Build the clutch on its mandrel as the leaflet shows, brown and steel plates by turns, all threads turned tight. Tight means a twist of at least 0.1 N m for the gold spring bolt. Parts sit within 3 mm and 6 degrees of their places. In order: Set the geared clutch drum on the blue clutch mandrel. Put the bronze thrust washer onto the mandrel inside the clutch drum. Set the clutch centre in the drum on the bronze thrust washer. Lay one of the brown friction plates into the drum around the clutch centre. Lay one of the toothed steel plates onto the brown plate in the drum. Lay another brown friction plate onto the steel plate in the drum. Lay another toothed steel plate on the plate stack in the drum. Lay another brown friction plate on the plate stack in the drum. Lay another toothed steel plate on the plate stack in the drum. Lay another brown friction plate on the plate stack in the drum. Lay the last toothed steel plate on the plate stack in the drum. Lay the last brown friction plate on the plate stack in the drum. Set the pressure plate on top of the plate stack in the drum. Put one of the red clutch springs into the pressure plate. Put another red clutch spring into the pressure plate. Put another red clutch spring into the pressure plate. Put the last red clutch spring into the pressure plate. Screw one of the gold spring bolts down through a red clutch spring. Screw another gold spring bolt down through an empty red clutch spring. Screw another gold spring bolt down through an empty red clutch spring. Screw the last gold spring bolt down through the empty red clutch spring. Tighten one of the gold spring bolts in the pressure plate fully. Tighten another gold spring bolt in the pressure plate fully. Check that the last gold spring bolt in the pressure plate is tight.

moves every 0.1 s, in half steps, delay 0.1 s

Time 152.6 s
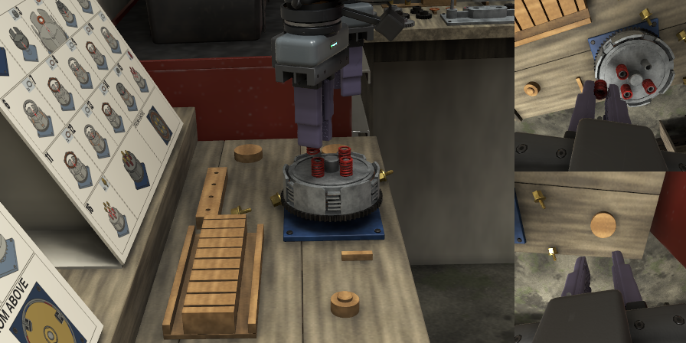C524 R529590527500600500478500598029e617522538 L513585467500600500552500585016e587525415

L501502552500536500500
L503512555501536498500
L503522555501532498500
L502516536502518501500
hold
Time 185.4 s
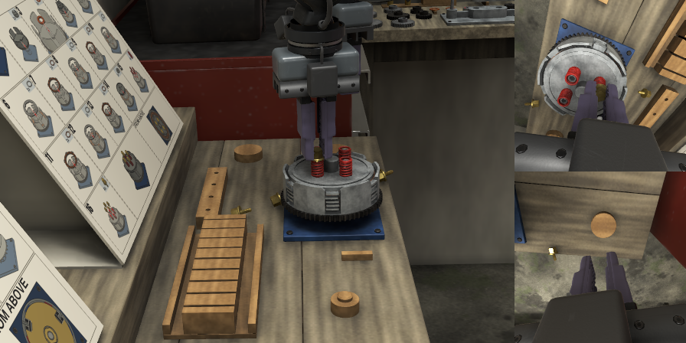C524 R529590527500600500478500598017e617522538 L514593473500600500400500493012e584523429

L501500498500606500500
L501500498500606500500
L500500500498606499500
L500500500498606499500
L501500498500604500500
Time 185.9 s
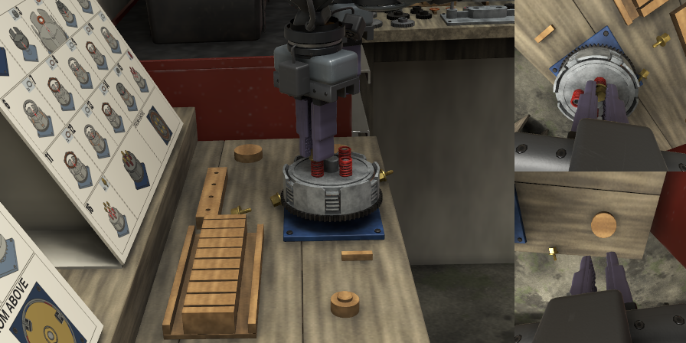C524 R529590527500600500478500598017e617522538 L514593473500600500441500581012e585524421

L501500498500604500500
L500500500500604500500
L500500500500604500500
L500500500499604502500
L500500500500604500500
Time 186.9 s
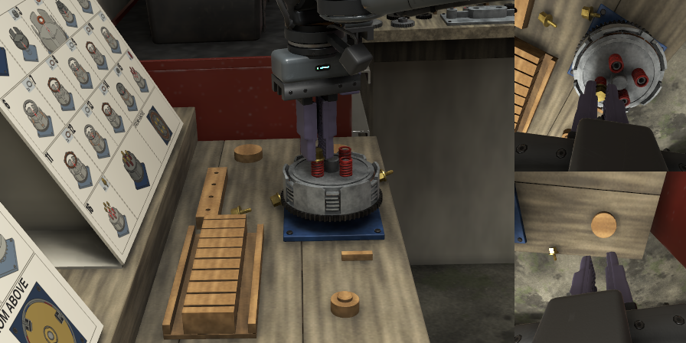C524 R529590527500600500478500598017e617522538 L514593473500600500598500518012e580524416

L500500500500604500500
L500500500500604500500
L500500500500602500500
L500500500500604500500
L500500500499604502500
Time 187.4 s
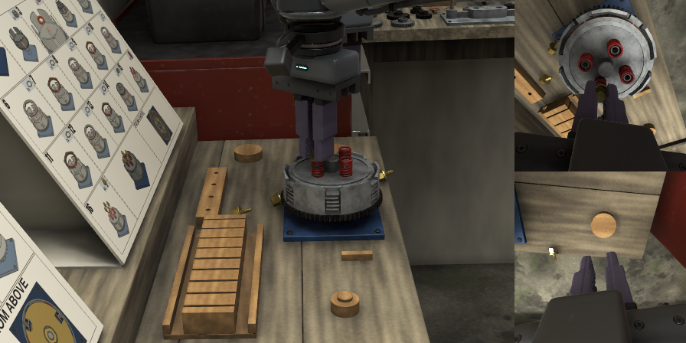C524 R529590527500600500478500598017e617522538 L514593473500600500568500427012e569522414

L500500500500604500500
L500500500500604500500
L500500500500580500500
L500500500500536500500
hold
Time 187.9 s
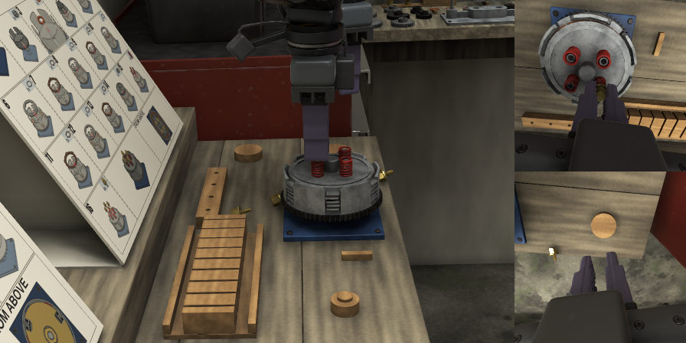C524 R529590527500600500478500598017e617522538 L514593473500600500482500402012e554516409

hold
L500500500500500500510
L500500500500500500509
hold
hold
hold
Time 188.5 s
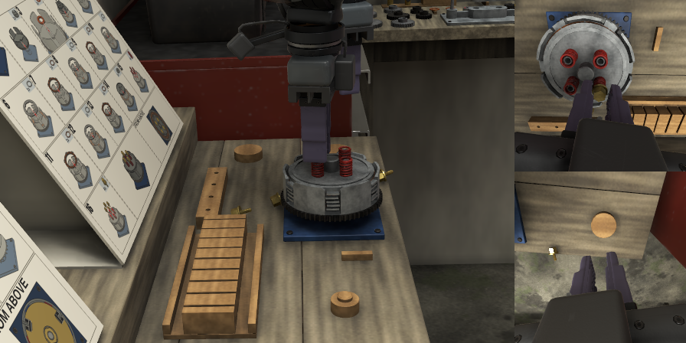C524 R529590527500600500478500598017e617522538 L514593473500600500478500402021e554516409

hold
L500500500500492500500
L500500500500456500500e529514508
L499500502500416500500
L502500501500398500500
L500500500499396502500
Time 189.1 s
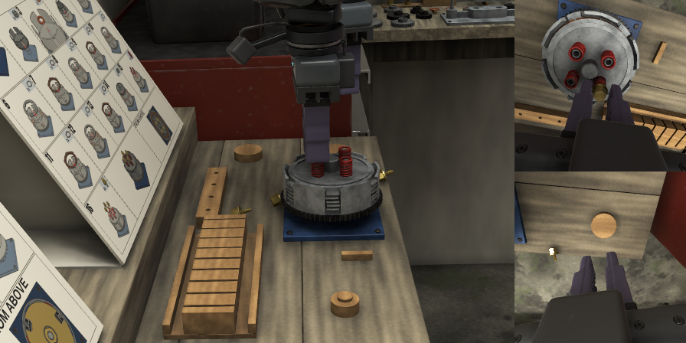C524 R529590527500600500478500598017e617522538 L514593473500600500512500401021e559518411

L501502498499396502500
L500500500500396500500
L500500500500396500500
L500500500500396500500
L500500500500396500500
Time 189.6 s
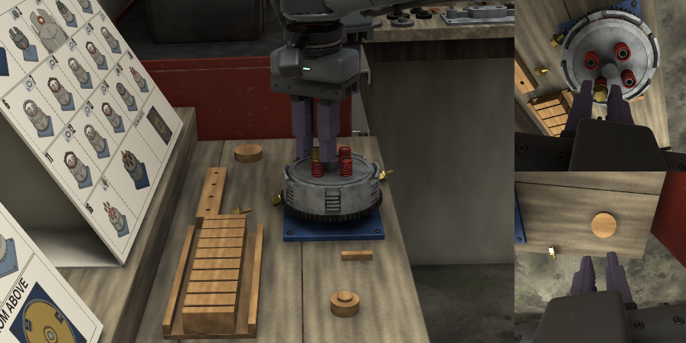C524 R529590527500600500478500598017e617522538 L514593473500600500590500457021e573523415

L500500500499398502500
L500498500499398502500
L500500500500396500500
L500500500500396500500
L500500500500396500500
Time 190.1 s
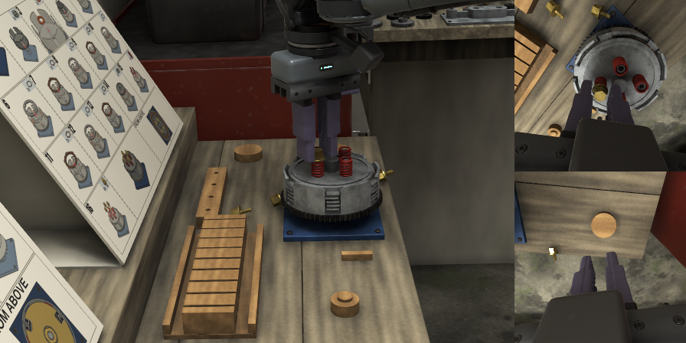C524 R529590527500600500478500598017e617522538 L514593473500600500584500554021e581524416

L500500500500396500500
L499500502500396500500
L499500502499398502500
L500500500498398501500
L501500498498396499500
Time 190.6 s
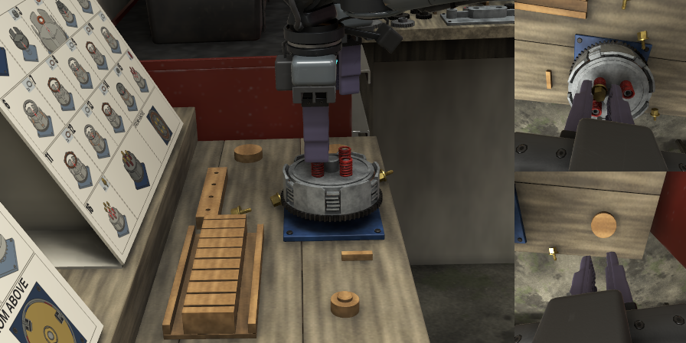C524 R529590527500600500478500598017e617522538 L514593473500600501510499600021e585524418

L500500500500396500500
L500500500500396500500
L500500500500396500500
L498500499500396500500
L500500500500396500500
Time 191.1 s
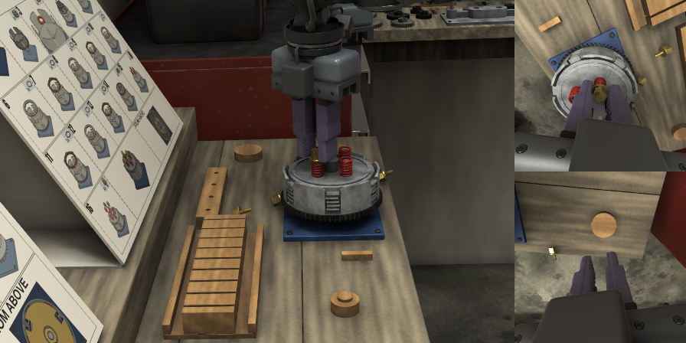C524 R529590527500600500478500598017e617522538 L514593473500600500415500553021e585524423

L500500500498396501500
L500500500498404499500
L500500500500442500500
L500500500500480500500
hold
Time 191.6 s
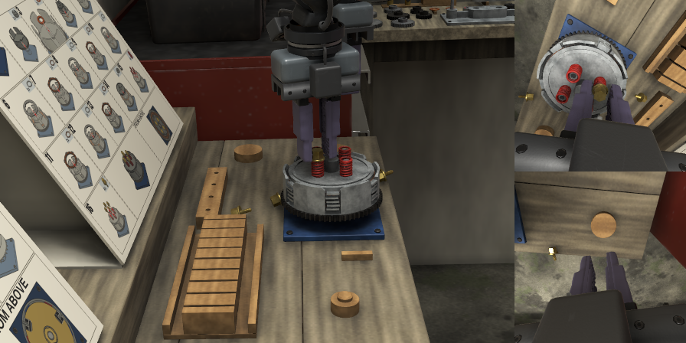C524 R529590527500600500478500598017e617522538 L514593473500600501404500471021e585523431

L498500499500502500479
hold
L500500500
hold
hold
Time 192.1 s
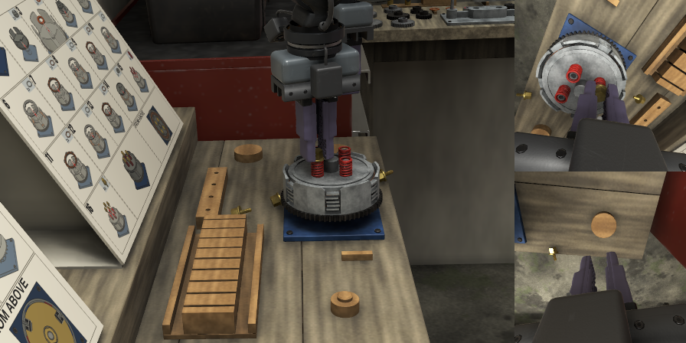C524 R529590527500600500478500598017e617522538 L514593473500600501405500470012e585522431

hold
L500500500500508500500
L500500500500544500500
L500500500500584500500
L500500500500602500500
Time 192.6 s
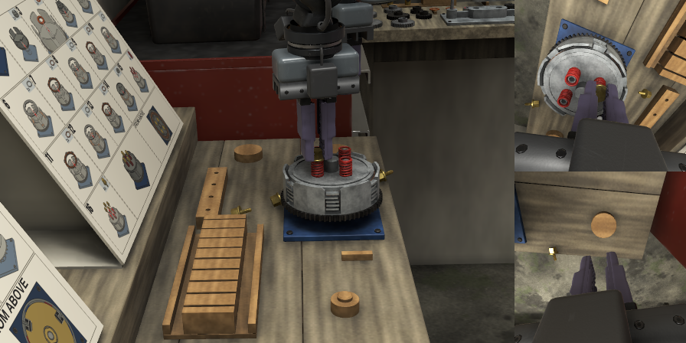C524 R529590527500600500478500598017e617522538 L514593473500600500401500484012e585523429

L500500500500604500500
L500500500500604500500
L500500500499604502500
L500500500499604502500
L500500500498604499500
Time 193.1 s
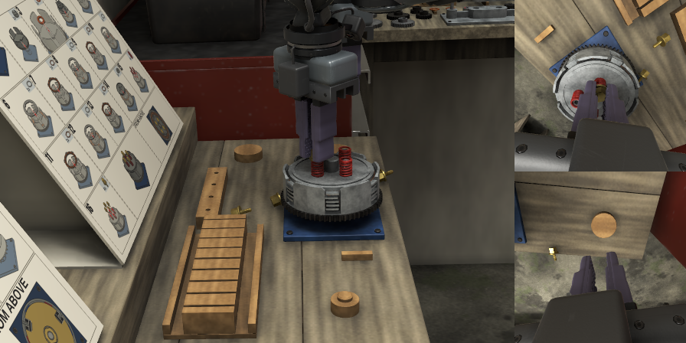C524 R529590527500600500478500598017e617522538 L514593473500600501441499581012e586524422

L500500500498604499500
L500500500500604500500
L501500498500604500500
L500500500499604502500
L500500500500604500500
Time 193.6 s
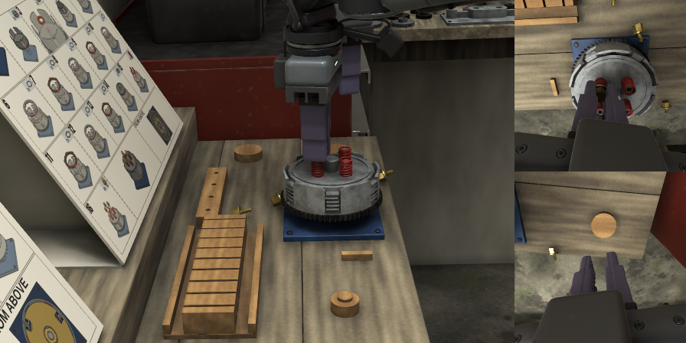C524 R529590527500600500478500598017e617522538 L514593473500600500537500593012e584524418

L500500500500604500500
L500500500500604500500
L500500500500604500500
L500500500499604502500
L500500500500604500500
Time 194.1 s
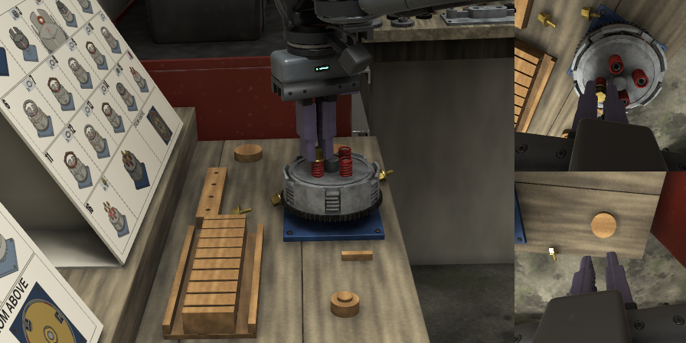C524 R529590527500600500478500598017e617522538 L514593473500600500598500519012e580524416

L500500500500604500500
L500500500500604500500e457492489
L500500500500604500500
L500500500500604500500
L500500500500604500500
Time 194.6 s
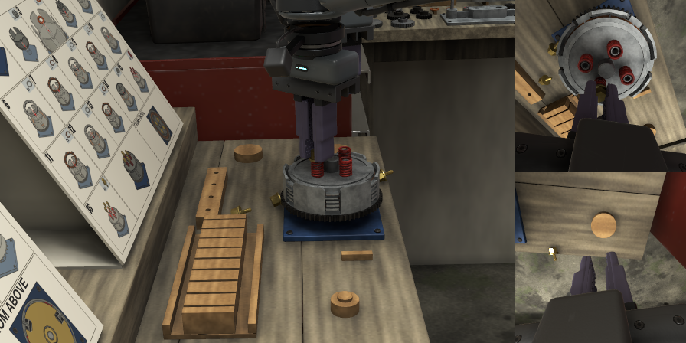C524 R529590527500600500478500598017e617522538 L514593473500600500568500427012e570522415

L500500500500604500500
L500500500500604500500
L500500500500596500500
L501500498500560500500
hold
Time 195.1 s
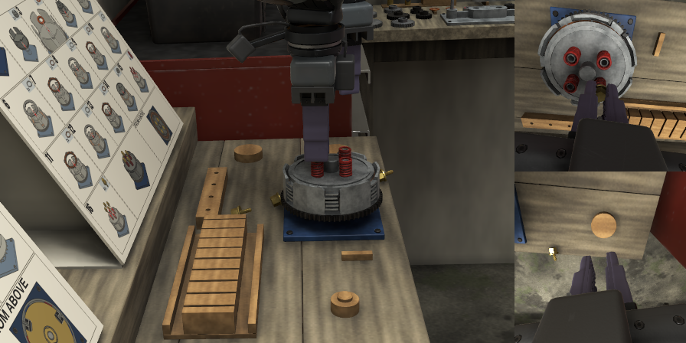C524 R529590527500600500478500598017e617522538 L514593473500600500487500401012e555516410

hold
L500500500500498500510
L500500500500498500509
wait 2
L500500500500500500500
hold
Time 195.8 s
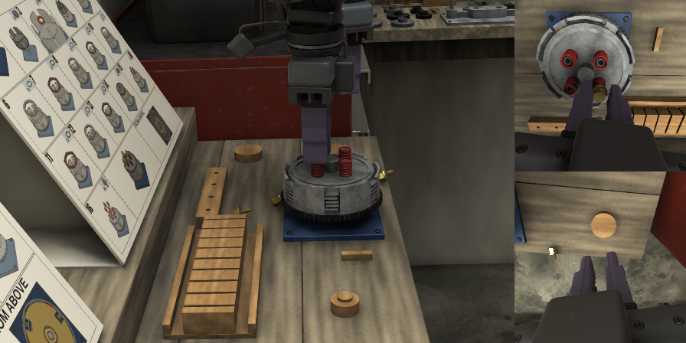C524 R529590527500600500478500598017e617522538 L514593473500600500478500402021e553516409

L500500500500492500500
L500498500500456500500e526514510
L499498502500418500500
L501502502500402500500
L500500500499398502500
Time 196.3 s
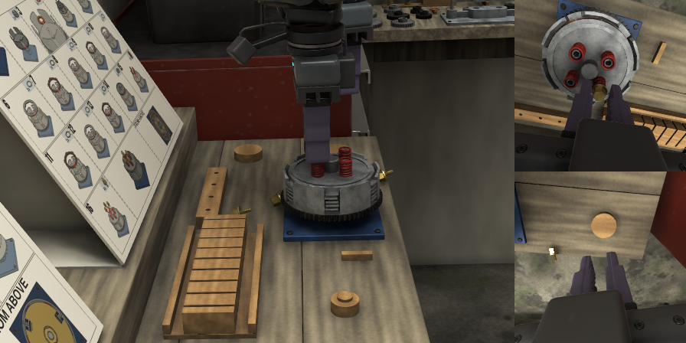C524 R529590527500600500478500598017e617522538 L514593473500600500511500401021e558518411

L501500498500398500500
L501500498500398500500
L500500500500398500500
L500500500499400502500
L500500500498400501500
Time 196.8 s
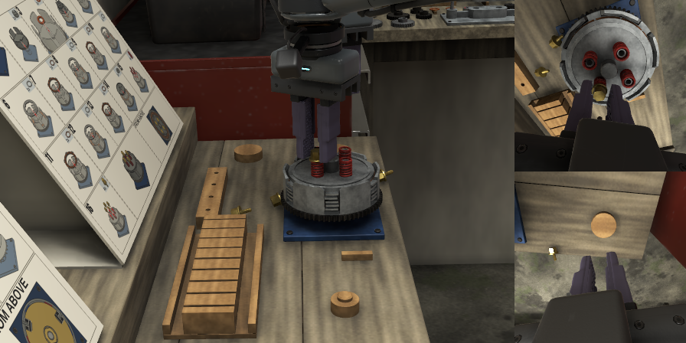C524 R529590527500600500478500598017e617522538 L514593473500600500589500454021e572523415

L500500500500400500500
L500500500500398500500
L500500500500400500500
L499500502499400502500
L500500500499400502500
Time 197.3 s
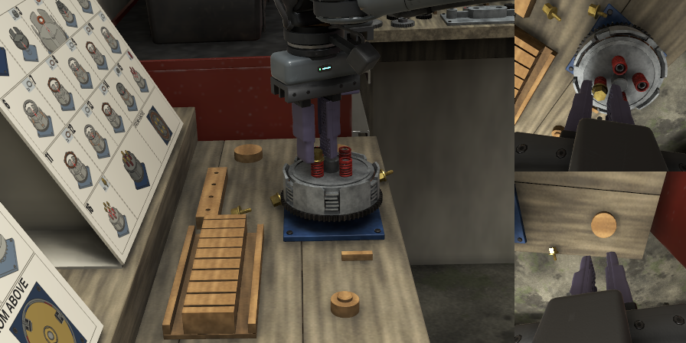C524 R529590527500600500478500598017e617522538 L514593473501600500587499548021e580524416

L500500500500398500500
L500500500500406500500
L499500502500444500500
L500500500500482500500
hold
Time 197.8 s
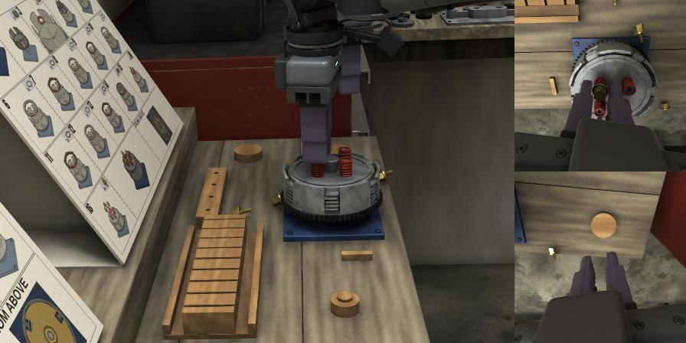C524 R529590527500600500478500598017e617522538 L514593473501600500525500597021e584524418

L501500498499500502479
L500500500
hold
hold
hold
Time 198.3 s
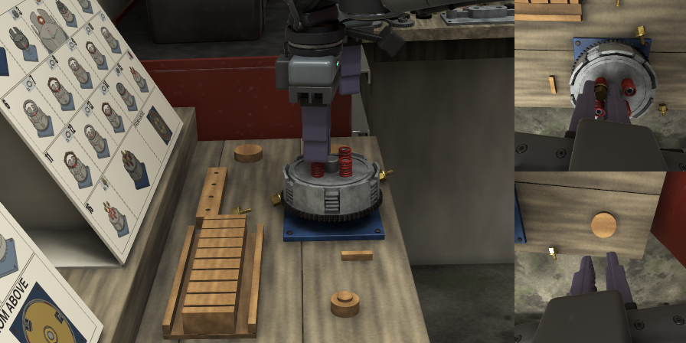C524 R529590527500600500478500598017e617522538 L514593473500600500521500598012e584524417

hold
L500500500500508500500
L500500500500542500500
L500500500501578498500
L500500500500594500500
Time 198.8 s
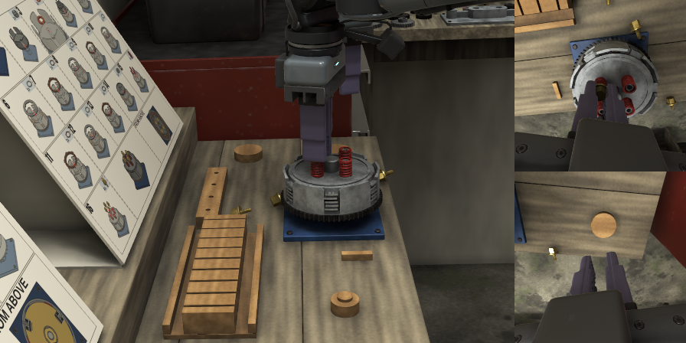C524 R529590527500600500478500598017e617522538 L514593473500600500542500591012e584524417

L500500500500598500500
L500500500500598500500
L500500500500596500500
L500500500500598500500
L500500500499598502500
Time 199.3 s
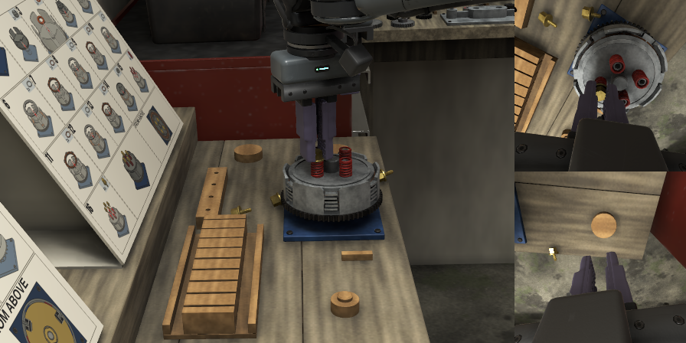C524 R529590527500600500478500598017e617522538 L514593473500600500598500520012e579524416

L500500500499596502500
L500500500500596500500
L502500501500598500500
L502500501500598500500
L502500501500598500500
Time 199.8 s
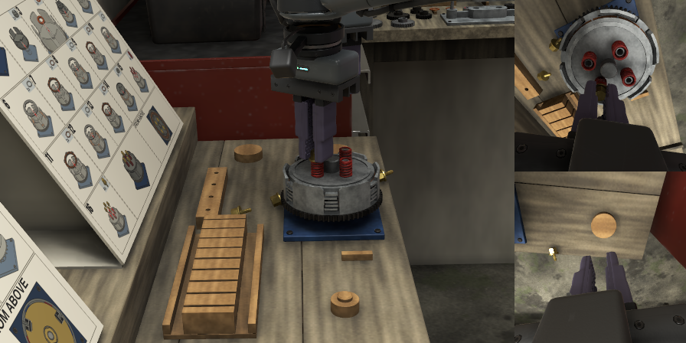C524 R528590527500600500478500598017e617522538 L514593473500600500574500433012e570522414

L502500501500590500500
L502500499500556500500
hold
hold
hold
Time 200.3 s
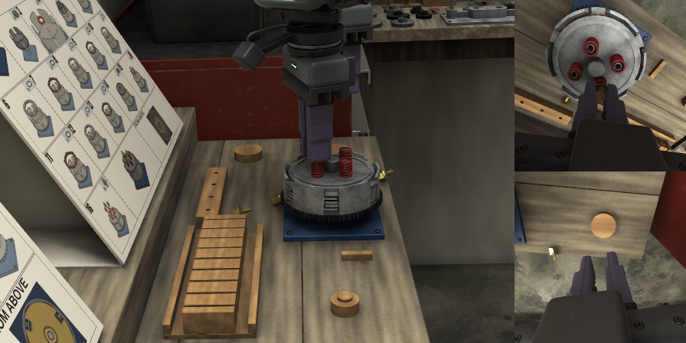C524 R529590527500600500478500598017e617522538 L514593473500600500530500405012e561519411

L502500499500500500510
L502500499498500499509
hold
hold
hold
hold
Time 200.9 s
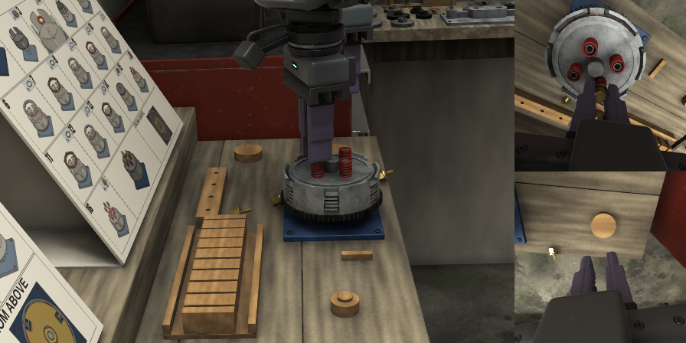C524 R529590527500600500478500598017e617522538 L514593473500600500529500404021e561519411

hold
hold
hold
hold
R516518475 L499478502e524508518
R533538451500502500500 L499460502502492501500e549514539
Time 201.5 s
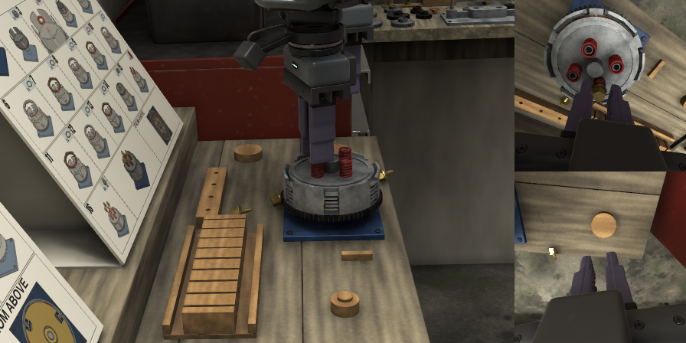C524 R529590526500600500478500598017e617522538 L514593473500600499530499405021e561519412

R544546444 L502474501502454501500e563516535
R541544445499502502500e518496489 L501494498500412500500e557514519
R539544445e513496483 L501500498498394499500
R537544444498502499500e510496486 L499498498498390499500
R529544458e505498485 L499498502499390502500
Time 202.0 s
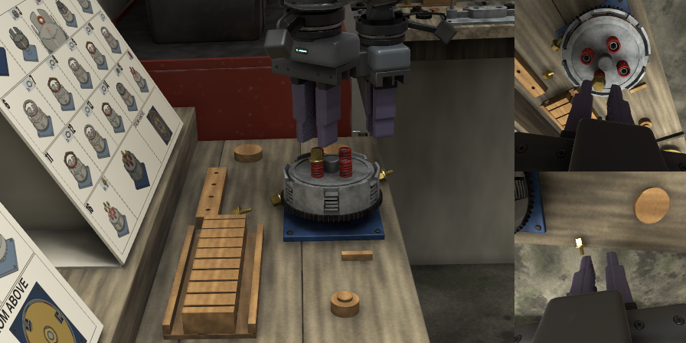C524 R540603511500600500479500598017e621521537 L514588473500600500582499443021e575523419

R521542473e502500480 L499500502499392502500
R511526484 L501500498500392500500
L502500494500398500500
L506502473499424502500
L511504443499450502503
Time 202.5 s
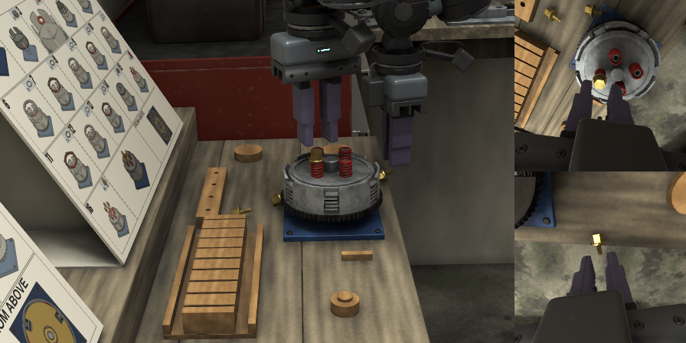C524 R544610506500600500480500598017e622521534 L514588473501600500595499532021e582524418

L515504429500462500500
L516502432500464500505
L513502433500464500500
L514504431500464500500
L514504431500464500500
